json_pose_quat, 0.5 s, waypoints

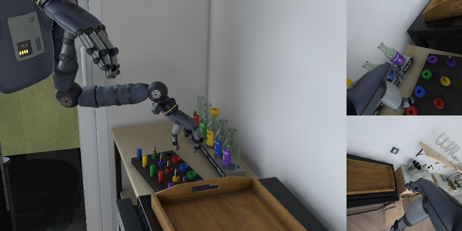R 456 -256 566, 0 0 -100, 100 0 0, 96, tips 15 -12 123, 21 106 124, 4 106 125, -13 107 122, -28 104 102. L 434 399 101, 0 0 -100, -98 -18 0, 48, tips 15 -16 125, 24 -78 125, 7 -78 125, -10 -40 66, -22 -39 59. Base. Camera 939 -1048 819, -33 87 -36, 93 36 0
{"right": {"position": [0.456, -0.256, 0.566], "rotation": [0.000, 0.707, 0.707, 0.000], "gripper": 0.096, "thumb": [0.015, -0.012, 0.123], "index": [0.021, 0.106, 0.124], "middle": [0.004, 0.106, 0.125], "ring": [-0.013, 0.107, 0.122], "little": [-0.028, 0.104, 0.102]}, "left": {"position": [0.434, 0.399, 0.101], "rotation": [0.000, 0.767, -0.642, -0.001], "gripper": 0.048, "thumb": [0.015, -0.016, 0.125], "index": [0.024, -0.078, 0.125], "middle": [0.007, -0.078, 0.125], "ring": [-0.010, -0.040, 0.066], "little": [-0.022, -0.039, 0.059]}, "base": [0.000, 0.000, 0.000]}

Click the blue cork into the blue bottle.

{"right": {"position": [0.456, -0.255, 0.565]}, "left": {"position": [0.432, 0.388, 0.069], "thumb": [0.015, -0.015, 0.125], "middle": [0.007, -0.079, 0.125], "ring": [-0.010, -0.040, 0.065], "little": [-0.021, -0.039, 0.060]}}
